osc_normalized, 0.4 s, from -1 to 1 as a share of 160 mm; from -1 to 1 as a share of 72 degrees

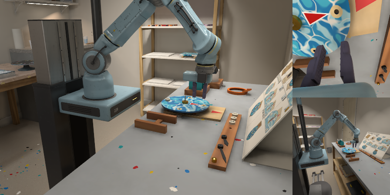R 573 -28 86, -2 0 -100, 100 0 -2, 27. Base. Camera 766 -926 364, -42 86 -30, 90 43 -1

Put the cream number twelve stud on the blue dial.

[0.491, -0.181, -0.052, -0.004, -0.004, -0.001, 0.26, 0.000, 0.000, 0.000]
